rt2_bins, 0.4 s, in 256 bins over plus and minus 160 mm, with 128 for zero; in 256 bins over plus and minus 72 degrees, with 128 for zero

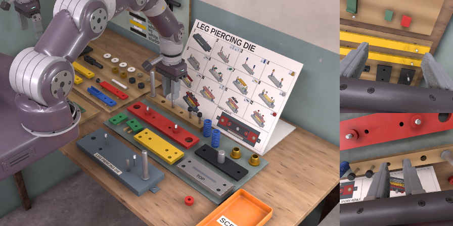R 540 -88 98, -2 -1 -100, 1 100 -1, 26. L 398 504 163, 0 0 -100, 0 100 0, 94. Base. Camera -303 -929 934, 56 56 -61, 71 -71 0

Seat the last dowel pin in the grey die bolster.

0 144 138 112 128 128 128 183 128 128 128 128 128 128 0 128 128 128
